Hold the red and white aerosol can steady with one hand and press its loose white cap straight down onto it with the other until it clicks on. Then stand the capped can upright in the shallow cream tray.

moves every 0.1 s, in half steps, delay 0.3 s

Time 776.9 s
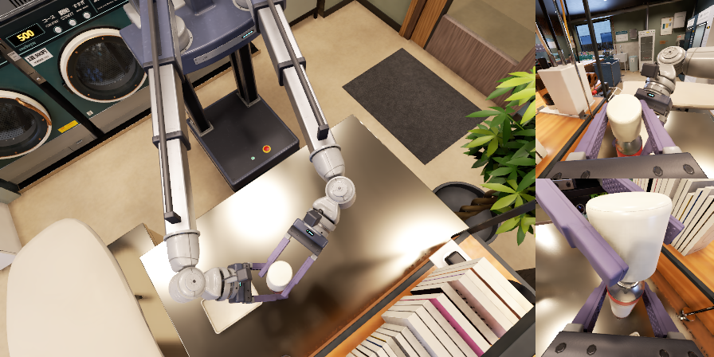C567 R496697263578563506508500400056e443657284 L490670259437519425423500564051e523657331

hold
L498504504501502498500
L497512501504502495500
L494524499511500492500
L494534499514500489500
L496538500515500487500
L498536499515500487500
L498528499511500490500
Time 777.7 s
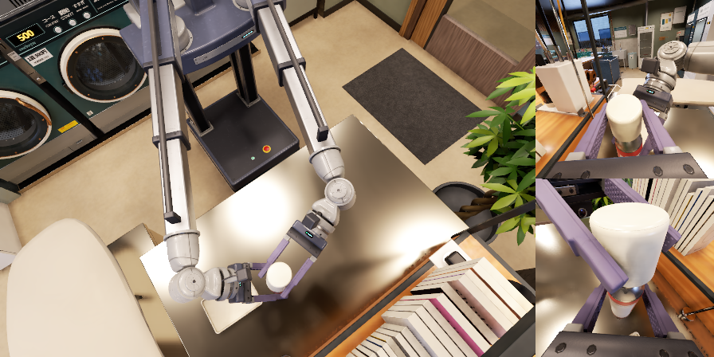C567 R496697263578563506508501400056e443657284 L489672259437524426424500565052e522657330

L499518502508500493500
L499512502506500496500
L499510502506500496500
L499508502
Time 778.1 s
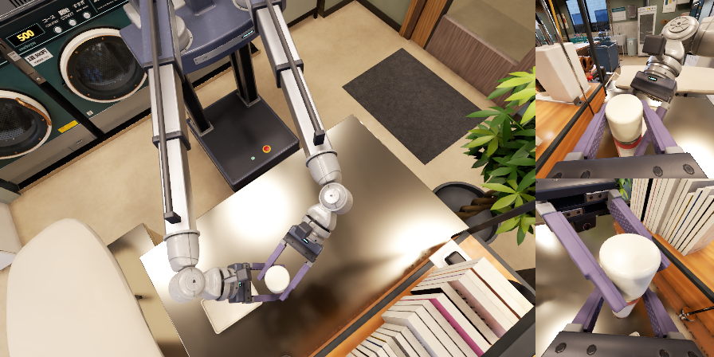C567 R496697264578563506508500400056e443657284 L488680258439536429424500565055e520657327

L499508502504500495500
hold
hold
L498502499501500498500
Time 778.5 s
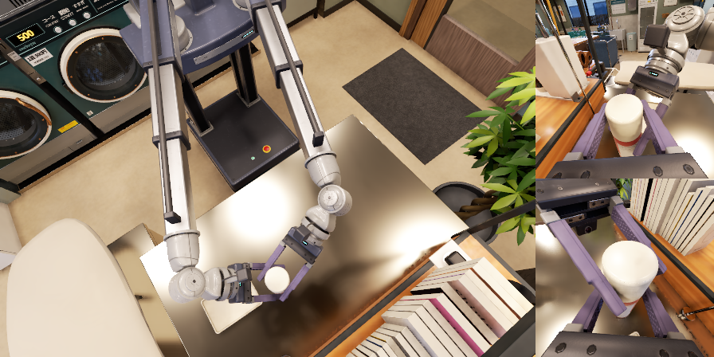C567 R496697264577563506508500400056e443657284 L488682258440539430424499565056e520657326

hold
hold
L498500499500500500500
L500496500
L500494500497500501500
L500492500
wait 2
L500494500497500501525
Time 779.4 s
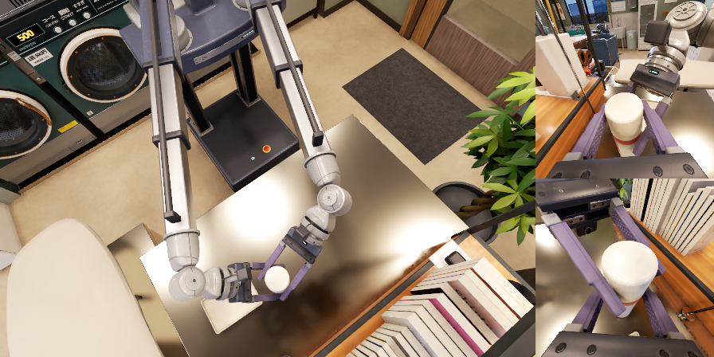C567 R496697264577563506508500400056e443657285 L488682259441540430424500565055e520657327

L499496502
hold
L501496503
L508494511
L517492521
R499494502 L532490539496500503500
R498490499502500496500 L544488558
R488482497502500492500 L553490571496502503500
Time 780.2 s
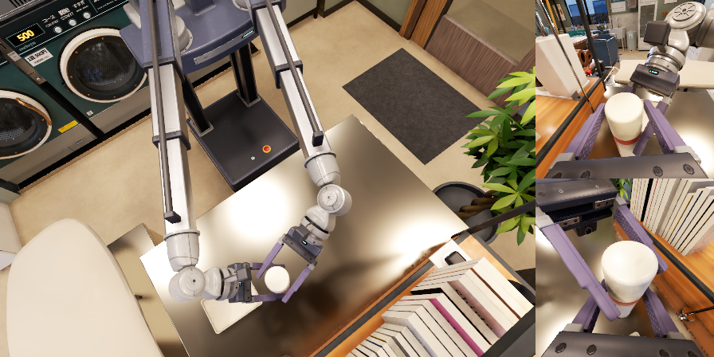C567 R496697264578563506508500400056e443657285 L489682259441540430424500565076e521657328

R474472494501502487500 L551490566
R445466490500512482500 L541494550
R418464482500522482500 L526496534
R396474473499532488500 L512496517
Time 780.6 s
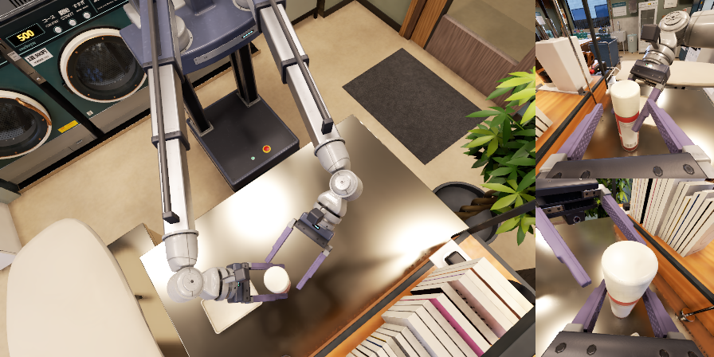C567 R496695263579561506508500400056e441657284 L497681268440537429424500564080e527657337

R387486467501538494500 L503496508
R392498467500540500500
R403506468500538504500
R430508476499530506500 L501496503
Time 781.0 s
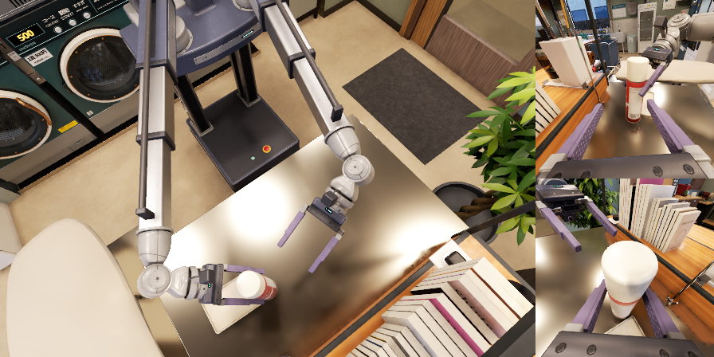C567 R478690259585552492491500400056e420657290 L503680275440537429424500565080e532657343

R455504483500520504500
R481500493501510503500
R492498498
hold
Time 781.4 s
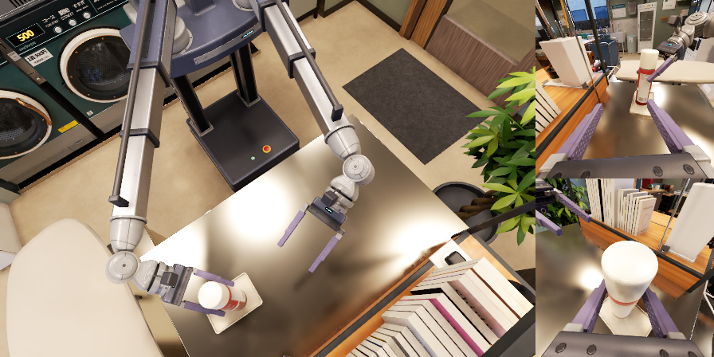C567 R460691253580554473468500405056e409657295 L503680275440537429424500565080e532657343

hold
hold
hold
hold
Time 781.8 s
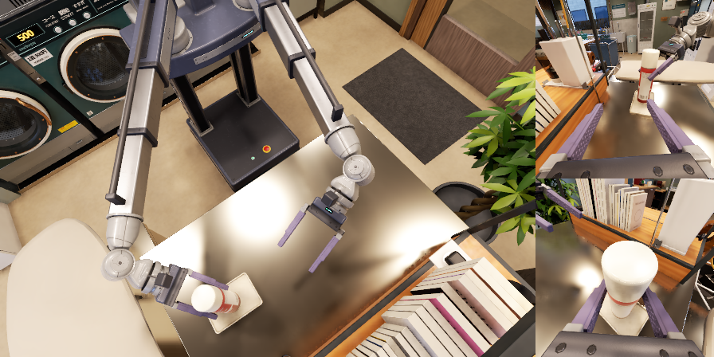C567 R458692252579555471465500406056e409657295 L503680275440537429424500565080e532657343

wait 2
R505500503
R506504501500500504500
R509510500503500508500
R512514499504500511500
R511512501
R509508500502500505524
